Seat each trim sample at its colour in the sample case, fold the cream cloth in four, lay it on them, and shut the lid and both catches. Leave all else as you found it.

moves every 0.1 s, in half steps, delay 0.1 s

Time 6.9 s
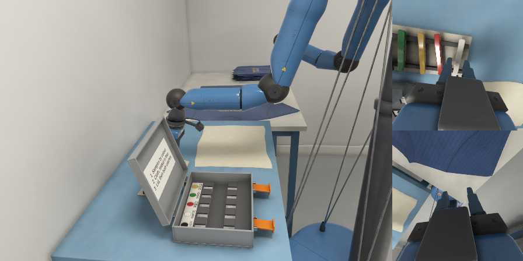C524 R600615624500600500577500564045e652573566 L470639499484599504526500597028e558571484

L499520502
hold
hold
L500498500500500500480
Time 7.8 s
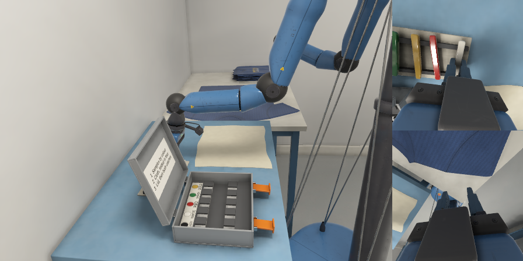C524 R600615624500600500577500564045e652573566 L470642500484599504526500596013e557571485

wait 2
L500492500
L500482500
L502468496
L508458493
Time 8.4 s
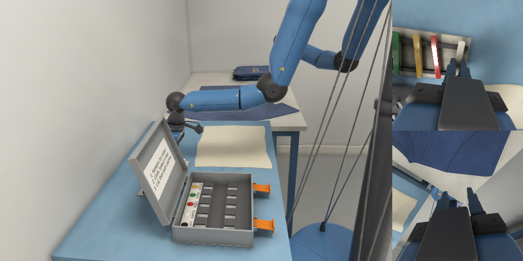C524 R600615624500600500577500564045e652573566 L470639500484599504526500596013e558571484

L524458483
L541464467500498500500
L563474449500496500500
L582482433
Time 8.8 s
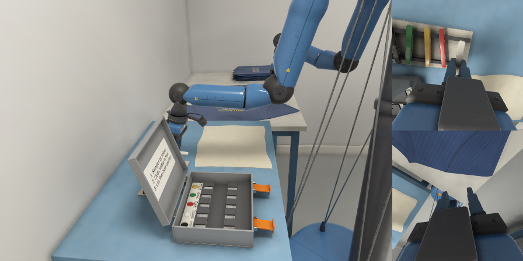C524 R600615624500600500577500564045e652573566 L476631494483598504525500597013e568574482

L593486423500496500500
L595490420
L585492413498496499500
L571494406499496497500
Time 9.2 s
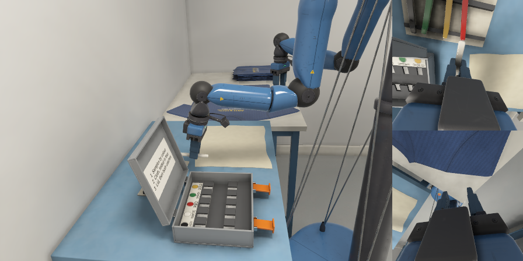C524 R600615624500600500577500564045e652573566 L496628477483598504523500597013e587575481

L554496395499496497500
L536498386498496499500
L522500379498494499500
L513502375
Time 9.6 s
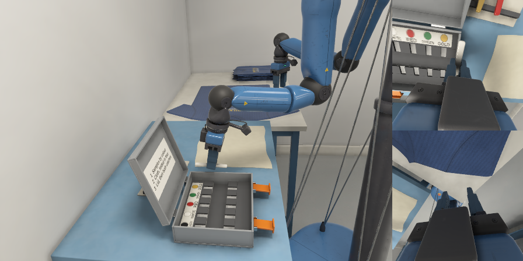C524 R600615624500600500577500564045e652573566 L507626454483598504520499598013e589575482

L508502370498496499500
L507502372498496499500
L503508390498496499500
L498518412
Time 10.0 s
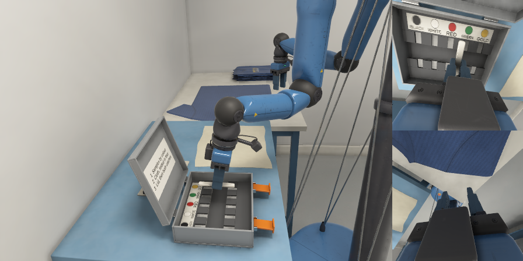C524 R600615624500600500577500564045e652573566 L508627427483599504517499599013e578575475

L492530445498498499500
L487538471
L488534488
L491524496
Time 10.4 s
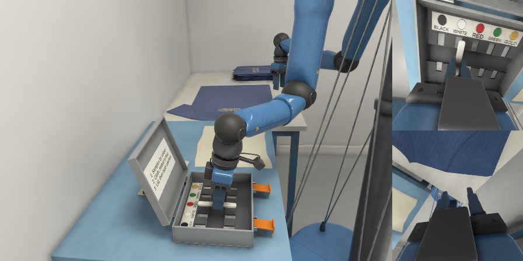C524 R600615624500600500577500564045e652573566 L507634416484599503516500599013e573574470

L496512500
hold
L500500500
L500502500
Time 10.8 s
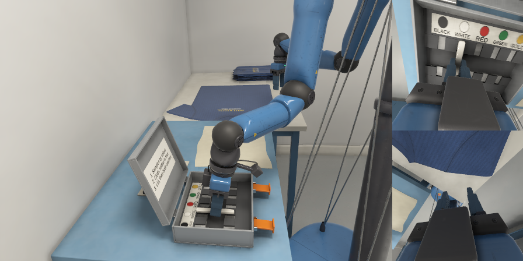C524 R600615624500600500577500564045e652573566 L506636416484599502516500599013e573574470

hold
hold
hold
L502502501
L502506501
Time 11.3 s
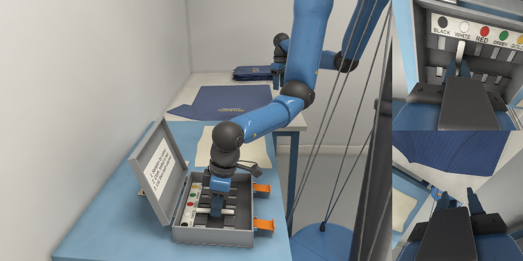C524 R600615624500600500577500564045e652573566 L506637416484599503516500599013e573574470

L503510499
L503512499
L503514499
L502514501
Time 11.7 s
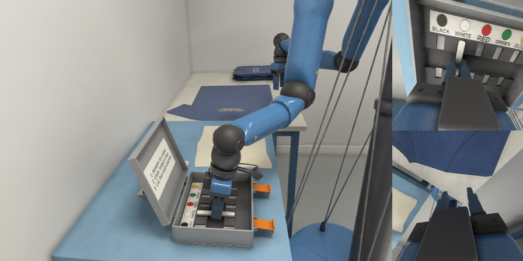C524 R600615624500600500577500564045e652573566 L506640416484599503516500599013e573574470

L502510501
L500506500
hold
hold
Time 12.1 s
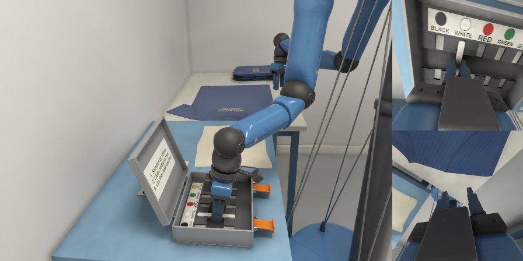C524 R600615624500600500577500564045e652573566 L506641416483599502516500599013e573574470

hold
L500502500500500500515
L500498500
hold
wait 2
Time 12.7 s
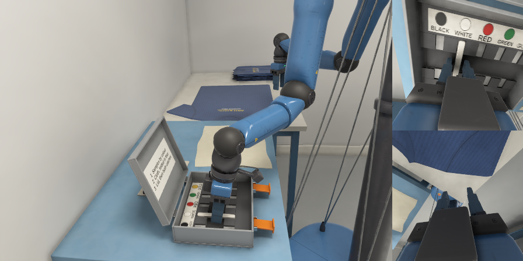C524 R600615624500600500577500564045e652573566 L506641416484599502516500599028e573574470

L500496500
L500484500
L501470503
L499454511
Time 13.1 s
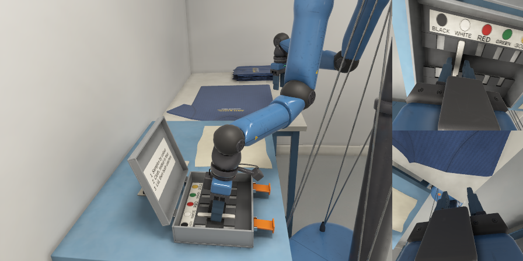C524 R600615624500600500577500564045e652573566 L506637416483599502516500599028e574574470

L497444523
L495454547500498500500
L493470572
L490484598502498501500
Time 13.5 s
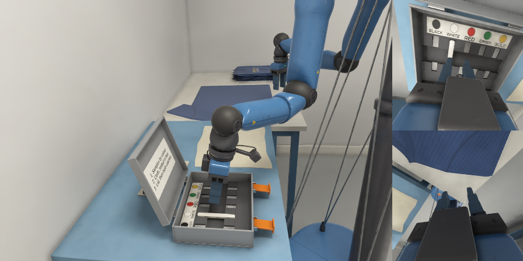C524 R600615624500600500577500564045e652573566 L505627426483599502515501599028e577575475

L487494612502498501500
L487500618500498500500
L487502621500496500500
L486502620
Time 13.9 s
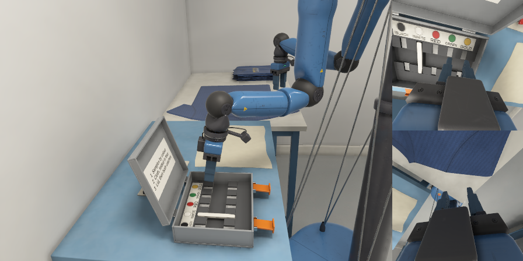C524 R600615624500600500577500564045e652573566 L502627452483599501513501599028e586575481

L481500616502498501500
L467502604502498501500
L452504592502498501500
L432506576503498499500
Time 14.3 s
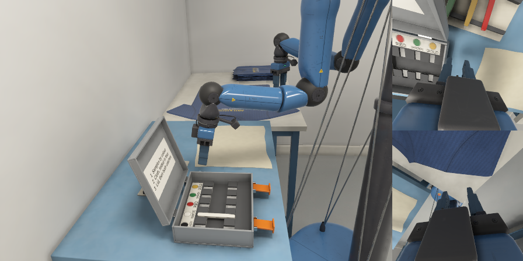C524 R600615624500600500577500564045e652573566 L496627475483599501511501599028e585575480

L415508561503496499500
L404508546
L404510533502498501500
L421514521
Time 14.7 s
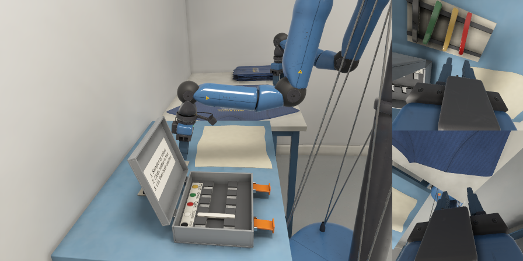C524 R600615624500600500577500564045e652573566 L476629486484599501509500600028e566573481

L444518515
L468522506
L486522502
L496516500
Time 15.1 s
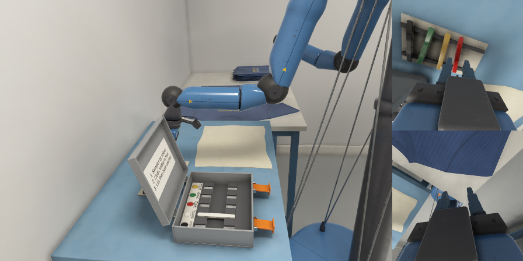C524 R600615624500600500577500564045e652573566 L468634488484599501509500600028e557571482

L498510499
hold
hold
hold
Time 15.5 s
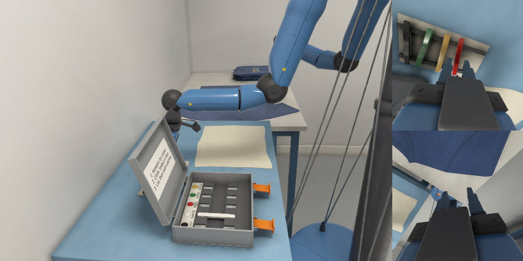C524 R600615624500600500577500564045e652573566 L467635488483599501509500600028e557571482

L500506500
L498514499
L496522500
L496526500
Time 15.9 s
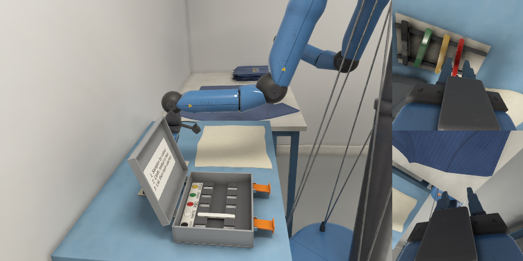C524 R600615624500600500577500564045e652573566 L467638488483599501509500600028e556571482

L497524501
L498518499
L500508500500502500500
hold
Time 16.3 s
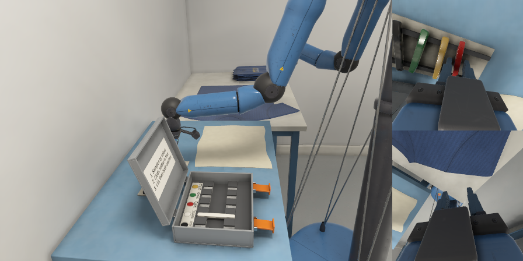C524 R600615624500600500577500564045e652573566 L466642488483599502509500600028e555571482

hold
L500500500500500500479
hold
hold
hold
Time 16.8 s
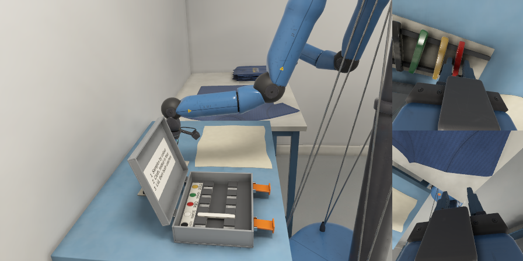C524 R600615624500600500577500564045e652573566 L466642488483599502510500600014e555570482

hold
hold
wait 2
L503492499
L503482499
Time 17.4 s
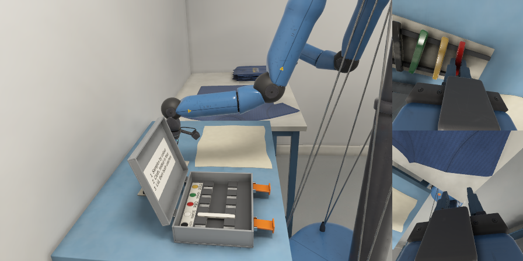C524 R600615624500600500577500564045e652573566 L466642488483599502510500600013e555571482

L507466499
L514454498
L530454499
L550460498
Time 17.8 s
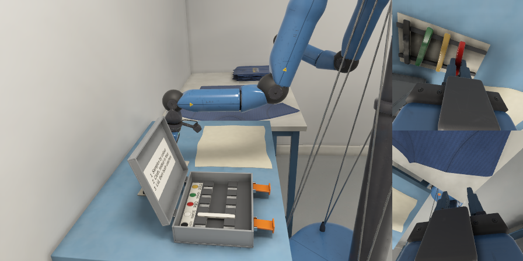C524 R600615624500600500577500564045e652573566 L470633487483599502509500600013e560572482

L575470497
L594480495500502500500
L599488484
L595492469500502500500
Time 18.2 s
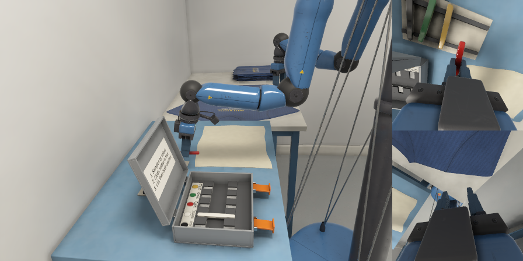C524 R600615624500600500577500564045e652573566 L489628486483598502510500599013e578575481

L581496448500504500500
L562498428
L543498408499502497500
L531500392
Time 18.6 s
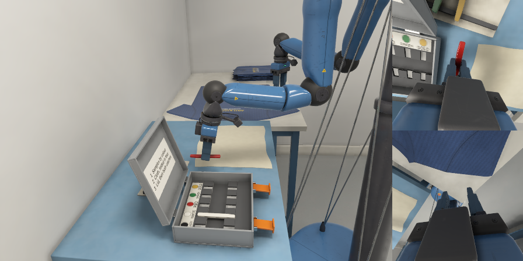C524 R600615624500600500577500564045e652573566 L503627471483598503513500599013e592575481

L524502383498502499500
L522502379
L519500380498502499500
L517502384498502499500
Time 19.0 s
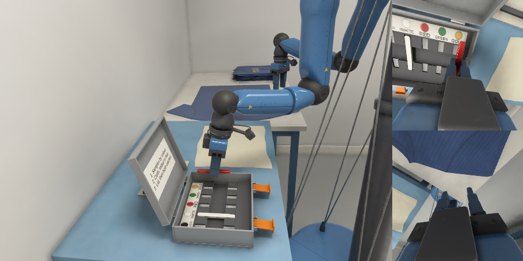C524 R600615624500600500577500564045e652573566 L508627445483598503514499599013e587575482

L513512402498502499500
L506520425
L494530453
L489538477
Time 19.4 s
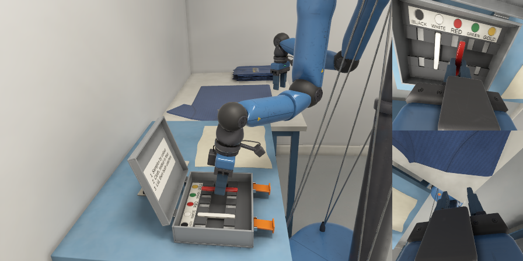C524 R600615624500600500577500564045e652573566 L509631428483599503515499599013e581575478

L488534492
L490522497
L496510498
hold
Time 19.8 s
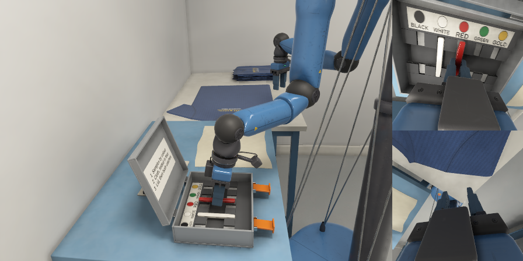C524 R600615624500600500577500564045e652573566 L507637427483599503515500599013e579575476

L500500500
hold
hold
L500500500
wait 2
L500502500
L503506499
